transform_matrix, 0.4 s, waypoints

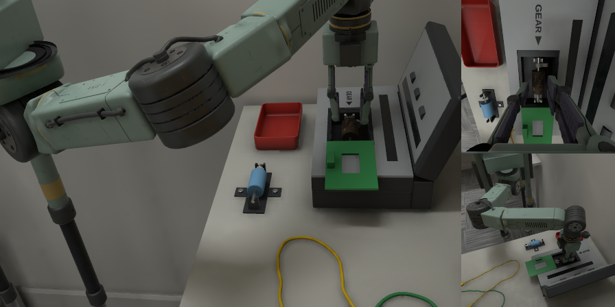R 720 149 102, 0 0 -100, 100 0 0, 34. Camera 710 -659 544, -21 82 -54, 98 17 -12
matrix: -0.001 1.000 -0.001 0.720 1.000 0.001 -0.003 0.149 -0.003 -0.001 -1.000 0.102; gripper: 0.034

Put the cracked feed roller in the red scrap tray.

matrix: -0.002 1.000 0.001 0.720 1.000 0.002 -0.001 0.150 -0.002 0.001 -1.000 0.069
